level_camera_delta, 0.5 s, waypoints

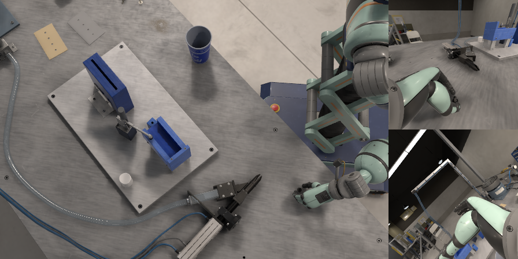R 77 1274 1023, -9 13 -99, -99 -9 8, 96, tips 15 -12 123, 21 106 124, 4 106 125, -13 107 122. L 271 1810 429, -30 86 40, 79 0 61, 11, tips 15 -28 124, 15 -66 125, 6 -43 74, -10 -40 66. Camera 1829, -5 94 34, 100 5 0

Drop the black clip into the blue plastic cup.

R500500500500500500500 L500500500500500500491t500495501i501508500m500500500r500500499
